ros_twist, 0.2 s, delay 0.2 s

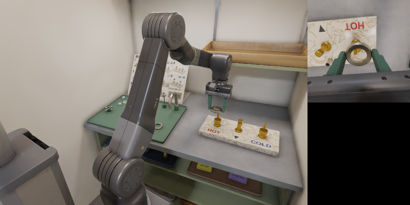R 617 -101 133, -1 0 -100, -9 100 0, 57. Camera -201 -345 609, 70 53 -47, 58 -81 -6

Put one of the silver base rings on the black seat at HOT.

twist: {linear: {x: -0.002, y: -0.003, z: -0.077}, angular: {x: 0.00, y: 0.00, z: 0.00}}
gripper: {position: 0.047}
